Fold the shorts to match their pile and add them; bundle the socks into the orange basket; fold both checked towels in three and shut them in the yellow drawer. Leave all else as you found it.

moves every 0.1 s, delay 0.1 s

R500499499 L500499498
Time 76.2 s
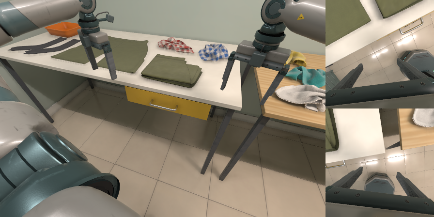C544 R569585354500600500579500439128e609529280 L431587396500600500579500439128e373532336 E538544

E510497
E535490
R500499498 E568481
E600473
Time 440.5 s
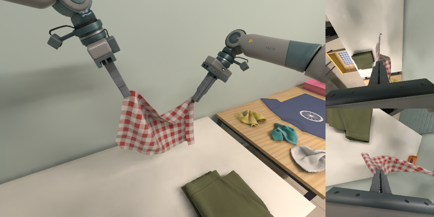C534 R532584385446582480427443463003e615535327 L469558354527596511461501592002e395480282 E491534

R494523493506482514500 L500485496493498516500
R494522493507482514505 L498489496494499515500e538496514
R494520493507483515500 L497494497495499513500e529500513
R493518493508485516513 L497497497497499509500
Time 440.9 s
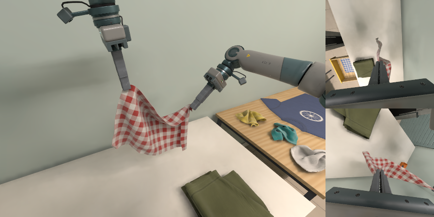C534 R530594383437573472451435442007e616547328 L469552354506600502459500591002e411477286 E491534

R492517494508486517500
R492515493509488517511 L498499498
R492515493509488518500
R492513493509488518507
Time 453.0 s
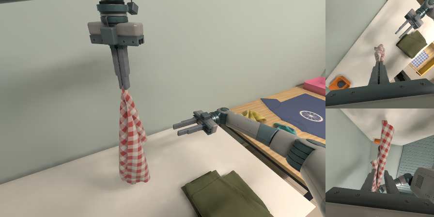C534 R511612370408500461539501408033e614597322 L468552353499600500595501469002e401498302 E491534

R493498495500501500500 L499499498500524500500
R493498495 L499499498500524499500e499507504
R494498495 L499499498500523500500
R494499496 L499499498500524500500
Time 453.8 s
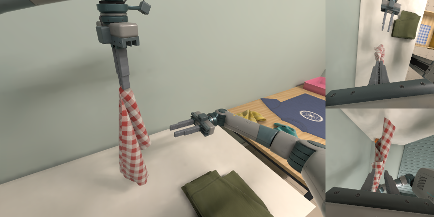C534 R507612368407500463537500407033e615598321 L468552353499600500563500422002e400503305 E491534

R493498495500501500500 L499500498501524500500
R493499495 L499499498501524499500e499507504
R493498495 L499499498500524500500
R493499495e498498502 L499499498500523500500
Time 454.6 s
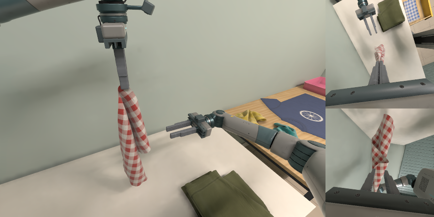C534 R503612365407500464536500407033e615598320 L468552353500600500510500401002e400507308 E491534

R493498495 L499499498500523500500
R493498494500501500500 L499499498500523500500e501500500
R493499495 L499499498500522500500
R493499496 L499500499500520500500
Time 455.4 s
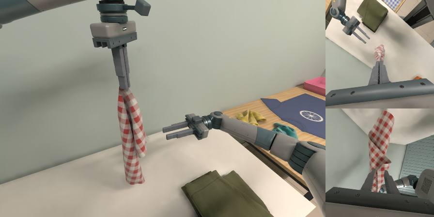C534 R499612363406500465535500406033e615599320 L468552353500600500466500406002e400507308 E491534

hold
hold
hold
hold
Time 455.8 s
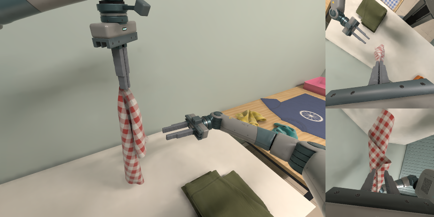C534 R499611363406500465535500406033e615599320 L468552353500600500466500406002e400507308 E491534

hold
hold
hold
hold
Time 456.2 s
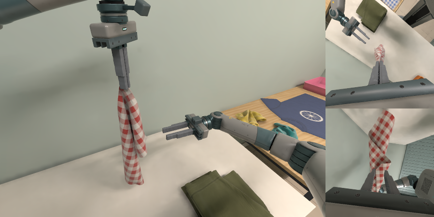C534 R499612363406500465535500406033e615599320 L468552353500600500466500406002e400507308 E491534

hold
hold
hold
hold
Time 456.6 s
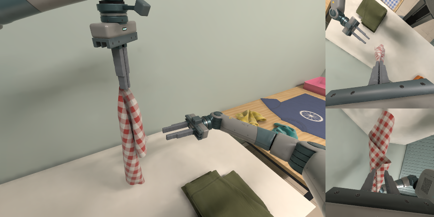C534 R499612363406500465535500406033e615599320 L468552353500600500466500406002e400507308 E491534

hold
hold
hold
hold
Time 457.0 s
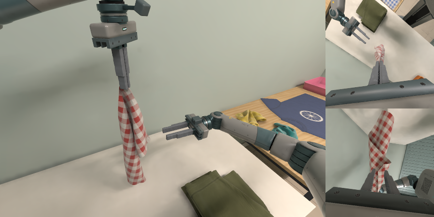C534 R499612363406500465535500406033e615599320 L468552353500600500466500406002e400507308 E491534

hold
hold
hold
hold
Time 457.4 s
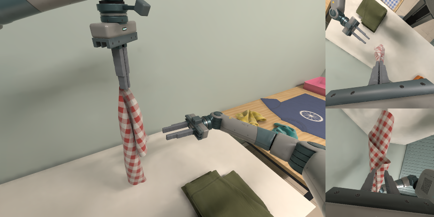C534 R499612363406500465535500406033e615599320 L468552353500600500466500406002e400507308 E491534

hold
hold
hold
hold
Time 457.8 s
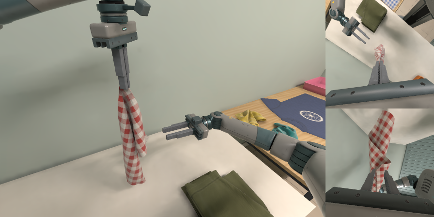C534 R499612363406500465535500406033e615599320 L468552353500600500466500406002e400507308 E491534

hold
hold
hold
hold
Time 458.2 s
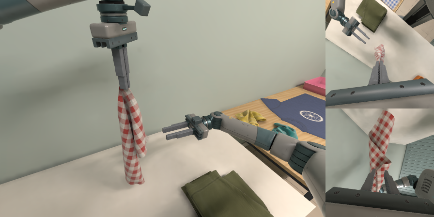C534 R499612363406500465535500406033e615599320 L468552353500600500466500406002e400507308 E491534

hold
hold
hold
hold
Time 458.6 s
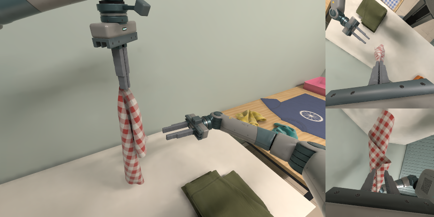C534 R499612363406500465535500406033e615599320 L468552353500600500466500406002e400507308 E491534

hold
hold
R497498498498500499497
R495498497494500497500
R491498496490499495500
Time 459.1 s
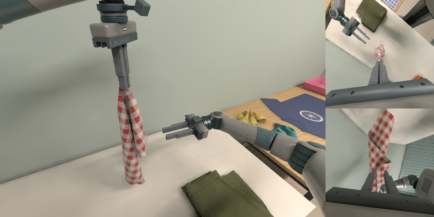C534 R499611363406500465535497406030e615598321 L468552353500600500466500406002e400507308 E491534

R488498495486499494497
R484498494483498493500
R482497493481498492500
R480498491480498492500
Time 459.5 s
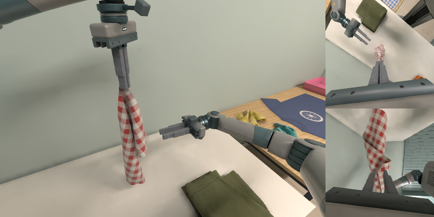C534 R494611361407500463536477409027e613597323 L468552353500600500466500406002e400507308 E491534

R479497490480498492497
R477498489481498492500
R476497489483499493500
R476497489488499495500e487496510
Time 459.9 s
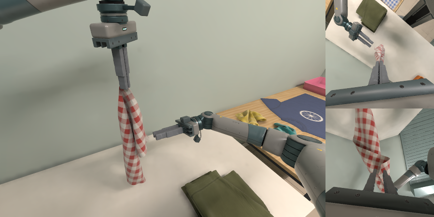C534 R487611358408500461535453419024e609596326 L468552353500600500466500406002e400507308 E491534

R477498490492500497500
R481498491496500498500
R485498492498500498500
R491498495499500499500
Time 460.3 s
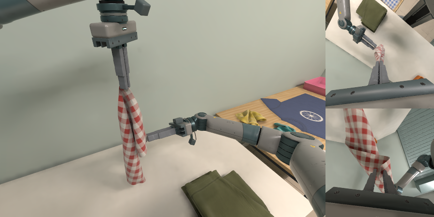C534 R481610356408500461533447422024e607595328 L468552353500600500466500406002e400507308 E491534

hold
hold
hold
hold
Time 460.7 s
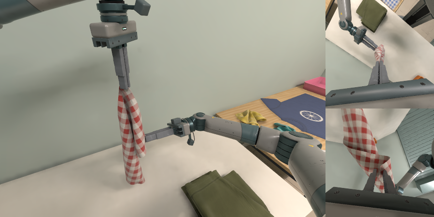C534 R479610355408500461533446423024e606595328 L468552353500600500466500406002e400507308 E491534

hold
hold
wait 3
R499499499500500500492
R498499499500500500485
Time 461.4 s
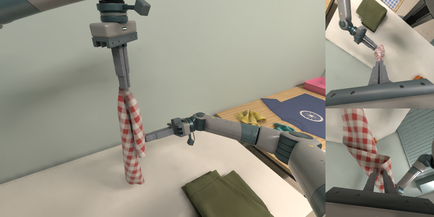C534 R479610355408500461533446423024e606595328 L468552353500600500466500406002e400507308 E491534

R498499498
R498499498500500500492
hold
R498499498
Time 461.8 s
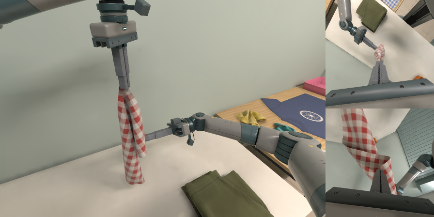C534 R479610355408500461533446423002e606595328 L468552353500600500466500406002e400507308 E491534

hold
hold
hold
hold
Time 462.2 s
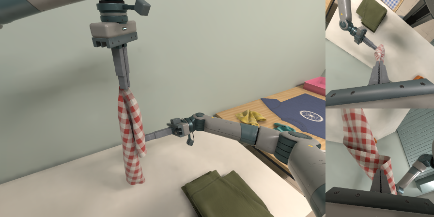C534 R478610355408500461533446423002e606595328 L468552353500600500466500406002e400507308 E491534

hold
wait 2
R505498501503500499500 L499500498501498499500
R511496504506499497500 L498501497501496498500
R520492507510498496500 L498501496501492497500
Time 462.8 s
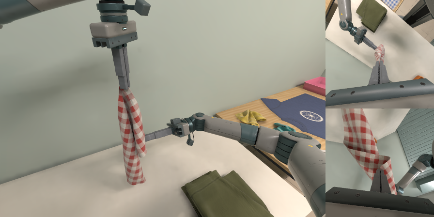C534 R479610355408501461533446423002e606595328 L468552353500600500467500406002e400507308 E491534

R526490509513497494500 L498502495501488496500
R530487511515496493500 L498502494501485495500e488500495
R533484512517496491500 L497503494501484495500
R533482512519496491500 L497503494501483495500
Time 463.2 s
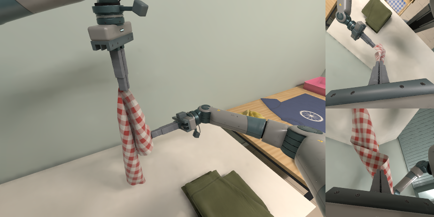C534 R488607359410514459532457416002e611585328 L468553352505600502481503402002e394508305 E491534

R531481511519496490500 L497504494501483495500
R530479510519495490500e509463502 L497503494501483495500
R528477510519495489500e507462502 L497503494500483494500
R527475510519494489500e505461502 L497503494500483494500
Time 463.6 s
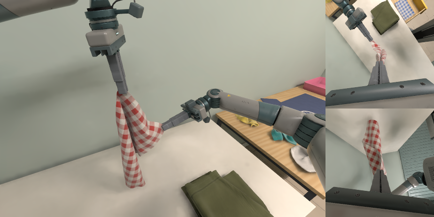C534 R500600363415533459533473409002e616572328 L467555350510599505502505400002e389508303 E491534

R525473509519494489500 L497503494500483494500
R524471508517494488500 L497503494500484495500
R523468508516495487500 L497502494500484495500e488500493
R522466507515495486500 L498503493499485494500e488500493
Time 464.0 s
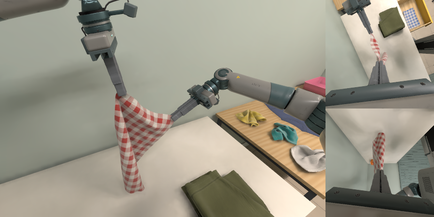C534 R509591367423553463536488408002e618558328 L466556349515599507522504403002e385509300 E491534

R520464506515494486500 L497503493499485494500e487502493
R516462504514494485500 L497503493500487494500
R512461503513495485500 L497502494500489494500
R509460502511497484500 L497503494501493495500
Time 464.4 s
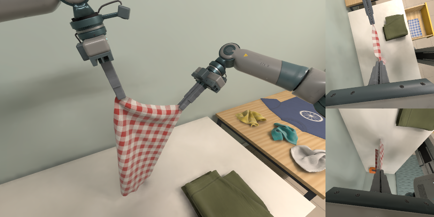C534 R516579370436570469541498409002e615545329 L466558347520597510538501408002e380509297 E491534

R508460501510499483500 L497503494501497495500
R506462500509500483500 L497503494502499496500
R505465499508500484500 L498502495502500496500
R504471499506500487500 L498502496502500497500
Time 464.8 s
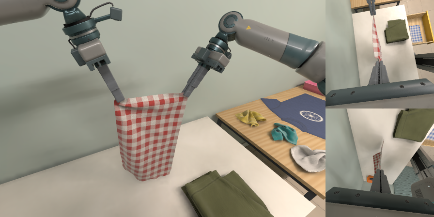C534 R518567371450583476542500409002e611534329 L465559346525596512542500409002e376511296 E491534

R503478499505500490500 L498501497
R502487499503500494500 L499501497500500499500
hold
hold
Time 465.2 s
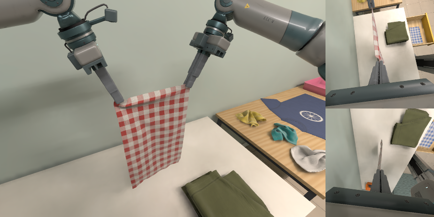C534 R520559371462591482542500409002e606525330 L465559345528595513542500409002e374513295 E491534

hold
hold
hold
hold
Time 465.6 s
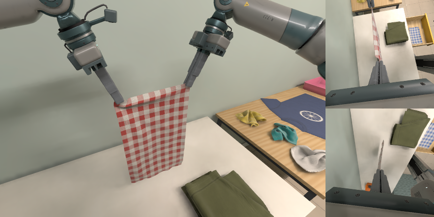C534 R520559371462591482542500409002e606525329 L465560345528595513542500409002e374513294 E491534

hold
hold
hold
hold
